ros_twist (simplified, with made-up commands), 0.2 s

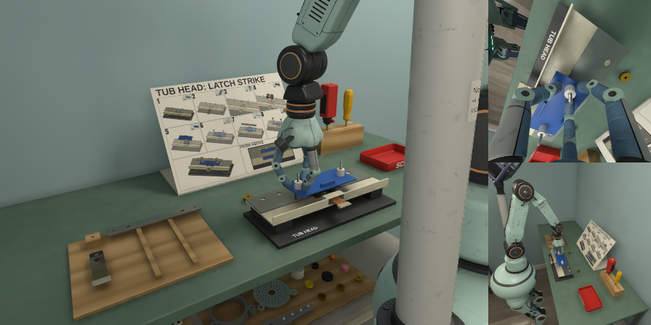R 308 77 92, 1 0 -100, 100 -1 1, 28, tips 0 -22 147, 19 11 147, -19 11 146. Base. Camera -227 493 422, 82 -43 -39, -48 -88 -4

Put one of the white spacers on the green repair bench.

twist: {linear: {x: 0.000, y: 0.000, z: 0.000}, angular: {x: 0.00, y: 0.00, z: 0.00}}
gripper: {position: 0.018}
thumb: {thumb_x: 0.000, thumb_y: 0.022, thumb_z: -0.003}
index: {index_x: -0.017, index_y: -0.010, index_z: -0.003}
middle: {middle_x: 0.009, middle_y: -0.004, middle_z: 0.000}
cmd_vel: {linear: {x: 0.000, y: 0.000}, angular: {z: 0.00}}
